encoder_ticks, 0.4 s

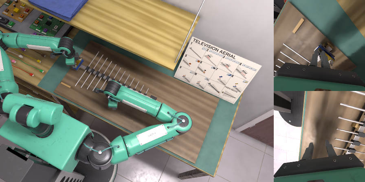R joints 86 43 -84 137 -90 94 -20, 374 -138 97, -1 0 -100, 92 40 -1, 40. L joints 89 52 -89 121 -91 91 12, 486 212 94, 1 0 -100, 84 54 1, 11. Torso joints 564. Base. Camera 8 -413 1343, 37 15 -92, 45 -89 4
3021,2536,1088,3603,1024,3121,1825,40,3064,2636,1037,3428,1017,3078,2188,11,564,0,0,2048

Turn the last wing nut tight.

3021,2536,1088,3604,1024,3121,1825,40,3068,2635,1033,3428,1017,3077,1613,0,564,0,0,2048
